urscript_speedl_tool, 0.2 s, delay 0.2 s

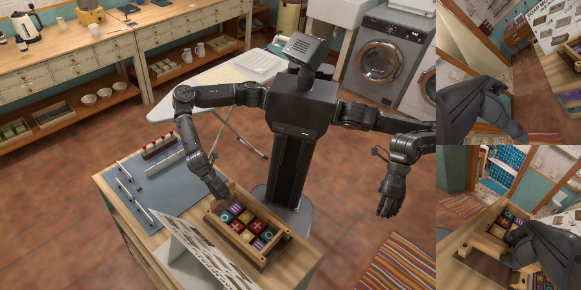R 2 980 720, 11 98 18, 68 6 -73, 9, tips 12 27 104, 20 48 106, 5 50 105, -8 34 52, -18 34 47. L 519 819 565, 0 100 0, 38 0 93, 81, tips 13 10 103, 18 -89 104, 3 -90 105, -11 -90 102, -24 -88 86. Base. Camera 1936, -1 70 72, 100 2 0

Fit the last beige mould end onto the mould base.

speedl(in_tool([-0.002, -0.001, 0.001, 0.03, 0.01, -0.02]), a=5) # right
rq_move(255) # right
set_thumb([0.006, -0.006, 0.000]) # right
set_index([0.000, 0.000, 0.000]) # right
set_middle([0.000, 0.000, 0.000]) # right
set_ring([0.000, 0.000, 0.000]) # right
set_little([0.000, 0.000, 0.000]) # right
speedl(in_tool([0.000, 0.000, 0.000, 0.00, 0.00, 0.00]), a=5) # left
rq_move(0) # left
set_thumb([0.000, 0.000, 0.000]) # left
set_index([0.000, 0.000, 0.000]) # left
set_middle([0.000, 0.000, 0.000]) # left
set_ring([0.000, 0.000, 0.000]) # left
set_little([0.000, 0.000, 0.000]) # left
set_base([0.000, 0.000, 0.00])
